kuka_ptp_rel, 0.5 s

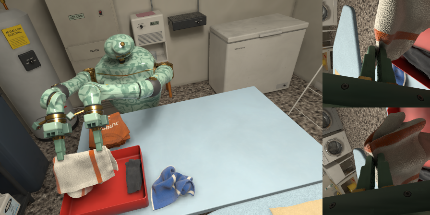R joints 121 10 -75 47 -134 83 90, 805 -82 1061, 68 19 -71, -69 -18 -70, 7. L joints 121 -1 -72 49 83 -109 4, 766 50 1061, 69 18 -70, -68 -17 -71, 6. Torso joints 152. Base. Camera 1235 383 1584, -79 -14 -60, -8 99 -12

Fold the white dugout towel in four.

R: PTP_REL {A1 5.90, A2 5.89, A3 -2.34, A4 12.96, A5 -0.56, A6 11.50, A7 5.25}
R: GRIP(5.4)
L: PTP_REL {A1 4.26, A2 3.32, A3 1.45, A4 9.76, A5 12.80, A6 -11.42, A7 7.99}
L: GRIP(7.0)
